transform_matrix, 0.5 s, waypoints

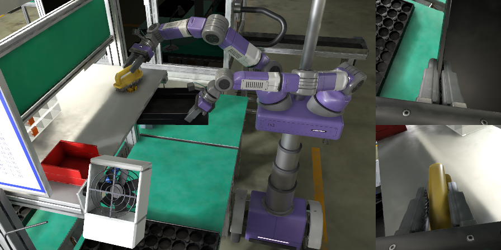R 244 -746 591, 87 -31 -39, -34 -94 0, 30. L 368 -452 459, 10 -60 -79, -98 -17 0, 7. Camera 1401 -167 1234, -77 -22 -60, -25 97 -3
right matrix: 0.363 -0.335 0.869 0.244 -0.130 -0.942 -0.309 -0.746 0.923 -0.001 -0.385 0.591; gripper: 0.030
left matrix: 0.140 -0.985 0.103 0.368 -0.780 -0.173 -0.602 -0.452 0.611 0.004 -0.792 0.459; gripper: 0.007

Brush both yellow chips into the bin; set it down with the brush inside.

right matrix: 0.385 -0.111 0.916 0.266 -0.039 -0.994 -0.104 -0.683 0.922 0.004 -0.387 0.591; gripper: 0.000
left matrix: 0.141 -0.985 0.101 0.368 -0.778 -0.173 -0.604 -0.452 0.613 0.007 -0.790 0.460; gripper: 0.000
